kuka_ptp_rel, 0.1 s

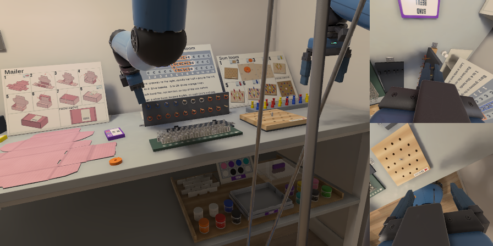R joints -5 -2 119 -1 -109 5, 435 -187 163, 14 0 -99, 0 -100 0, 94. L joints 29 12 90 15 -80 80, 558 416 125, 45 -4 -89, 85 33 41, 11. Torso joints 755. Base. Camera -231 215 250, 96 5 -28, 3 -100 -8

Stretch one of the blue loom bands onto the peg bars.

L: PTP_REL {A1 -0.02, A2 -0.03, A3 0.06, A4 -0.02, A5 -0.02, A6 0.03}
